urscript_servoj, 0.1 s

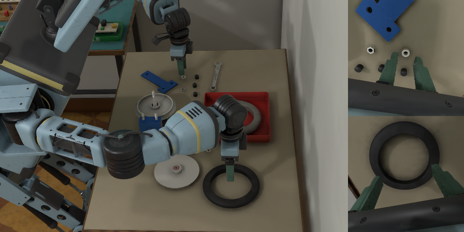R joints 126 30 -96 69 -84 88 -140, 633 -219 95, -1 1 -100, 1 100 1, 88. L joints 114 65 -88 119 -96 87 -132, 447 308 46, 1 0 -100, 12 99 0, 28. Torso joints 342. Base. Camera 679 -1379 1322, -12 74 -66, 99 9 -9
servoj([2.1979, 0.5189, -1.6799, 1.2059, -1.4679, 1.5294, -2.4490]) # right
rq_move(52) # right
servoj([1.9898, 1.1331, -1.5402, 2.0781, -1.6668, 1.5122, -2.3110]) # left
rq_move(190) # left
set_torso([0.342])
set_base([0.000, 0.000, 0.0000])

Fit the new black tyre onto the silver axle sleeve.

servoj([2.1839, 0.5204, -1.6827, 1.2059, -1.4756, 1.5162, -2.4503]) # right
servoj([1.9906, 1.1304, -1.5407, 2.0763, -1.6658, 1.5141, -2.3101]) # left
set_base([0.000, 0.000, 0.0002])
